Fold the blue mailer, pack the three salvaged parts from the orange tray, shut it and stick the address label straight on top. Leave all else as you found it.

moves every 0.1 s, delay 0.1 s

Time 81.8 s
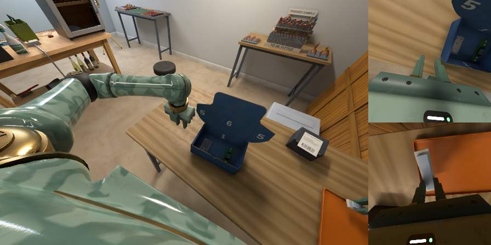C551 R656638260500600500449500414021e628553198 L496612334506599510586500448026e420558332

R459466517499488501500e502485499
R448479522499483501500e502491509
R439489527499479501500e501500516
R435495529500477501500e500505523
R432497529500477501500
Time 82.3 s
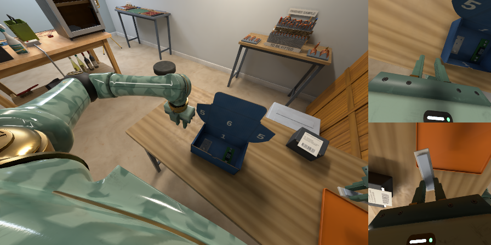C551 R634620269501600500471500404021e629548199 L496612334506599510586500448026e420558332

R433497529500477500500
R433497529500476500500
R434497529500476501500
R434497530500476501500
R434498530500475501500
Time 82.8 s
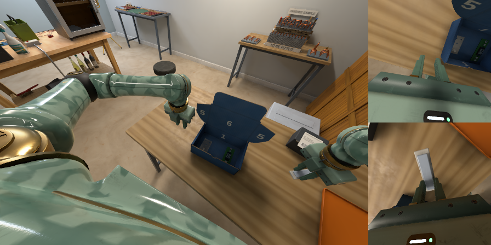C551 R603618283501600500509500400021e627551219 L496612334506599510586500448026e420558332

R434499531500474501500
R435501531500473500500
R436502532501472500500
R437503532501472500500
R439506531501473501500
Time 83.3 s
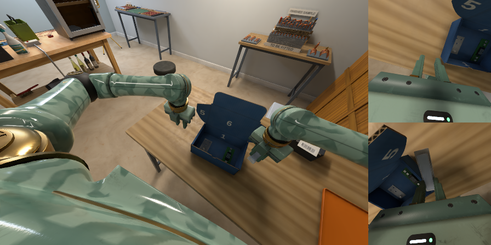C551 R565618301501600499559499419021e613555248 L496612334506599510586500448026e420558332

R443512529500476501500
R455523523501482501500
R469534517501488500500
R484541509501494500500
R495542504
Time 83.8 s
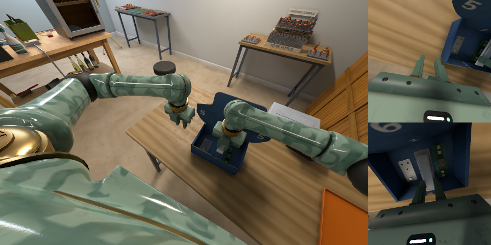C551 R540626314500600499584499445021e591563265 L497612334506599510586500448026e421558332

R500533501
R502523500
R503517499
R502514499
R501509499
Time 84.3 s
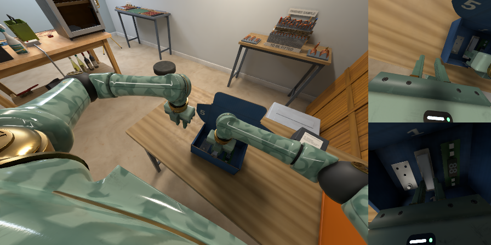C551 R537643316500600500586500448021e585572264 L496612334506599510586500448026e420558332

R501505499500500500510
R501502500
hold
hold
hold
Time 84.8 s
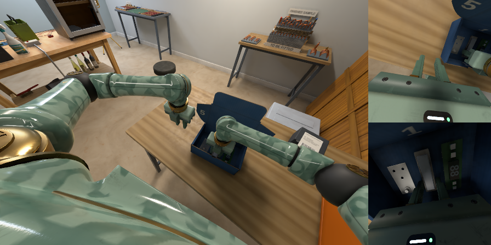C551 R537646316500600500585500448031e585574264 L496612334506599510586500448026e420558332

hold
hold
hold
R500499499
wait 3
R500489499
R500476499
R499465499
R499459498
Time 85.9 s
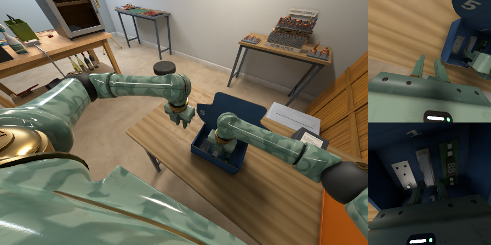C551 R537640316500600500585500448031e586571264 L496612334506599510586500448026e420558332

R503456495
R507458492500499500497e516477499
R506473494500494500500
R502490497499488500500
R499499499499478500500
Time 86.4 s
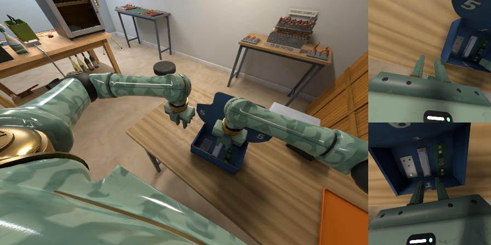C551 R539622314500600501587500451028e593560265 L496612335506599510586500448026e420558332

R500500500499468500500
R500500500500463500500
R500500499500461500500
R500500500500462500500
R500500500500465500500e498509498
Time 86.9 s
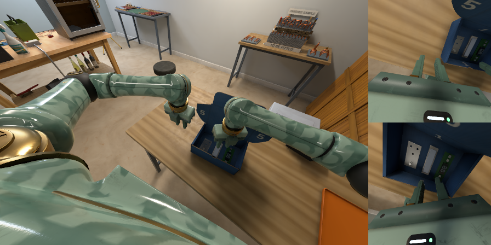C551 R539622314500600500599500512028e593563264 L496612334506599510586500448026e420558332

R500500499500473500500
R500499499500481500500
R500499499500491500500
R499500500
hold
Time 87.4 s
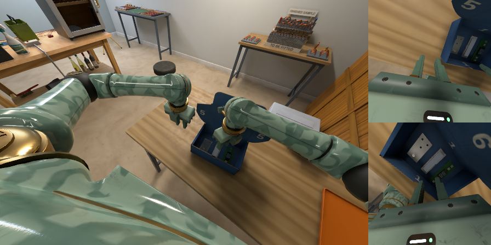C551 R539621313500600500588500547028e592565264 L496612334506599510586500448026e420558332

R500500500500500500500
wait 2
R500499499
R500494499e500487501 L499494499e500488501
R500485499e500471502 L499486499e499476500
R500477500e499461501 L500477499e500469499
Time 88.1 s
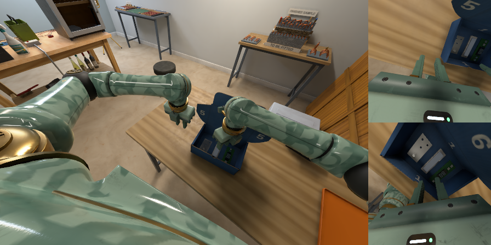C551 R539621314500600500588500547028e593565264 L496612335506599510586500448026e420558332

R499473499e498460501 L500473499e500467498
R500472500e498461500 L500472500e500467498
R500475500e498465499 L500475500e500470498
R500479500e497470499 L500479499e500473498
R500485499e496475499 L500486499e501477498
